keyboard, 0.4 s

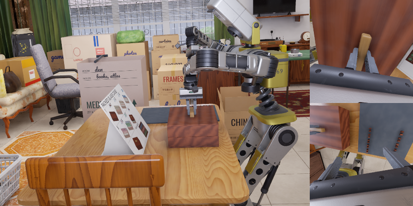R 200 301 1948, -2 96 -29, -22 28 93, 110. L 152 468 1619, 0 100 0, -100 0 9, 20. Base. Camera 1354, -2 25 97, 100 6 0

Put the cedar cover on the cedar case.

L> f2 z31
